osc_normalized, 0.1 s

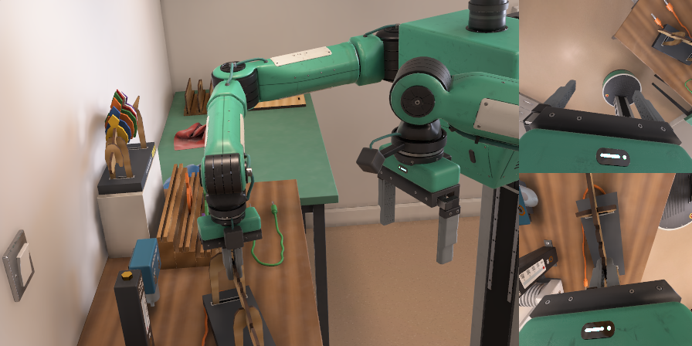R 650 -19 152, 0 -1 -100, -97 23 0, 6. L 528 349 374, 0 -1 -100, -1 -100 1, 110. Camera 1054 951 852, -40 -81 -43, -88 47 -7

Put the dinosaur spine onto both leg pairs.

[-0.001, -0.002, -0.015, 0.000, 0.000, 0.000, 1.00, 0.000, 0.000, 0.000, 0.000, 0.000, 0.000, -1.00]
